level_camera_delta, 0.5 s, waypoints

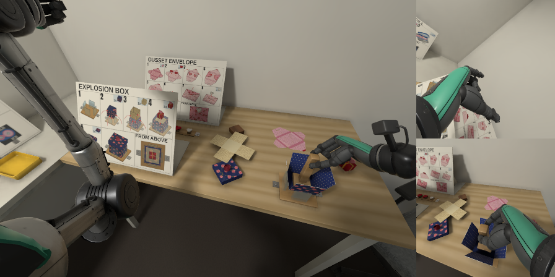R 288 377 316, -59 79 15, 28 2 96, 9, tips 15 28 124, 16 59 126, 6 45 63, -10 42 56, -22 41 51. L -278 -3 455, 41 -2 91, 91 -1 -41, 72, tips 15 12 123, 15 -105 124, 6 -44 74, -10 -40 66, -21 -38 60. Base. Camera 526, -2 67 74, 100 3 0

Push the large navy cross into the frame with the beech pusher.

R500536501500501500491t502516496i503485495m500500500r500500501l501500500 L500500501500500500499t500500500i500500500m500500500r500500501l501500500 B500500500
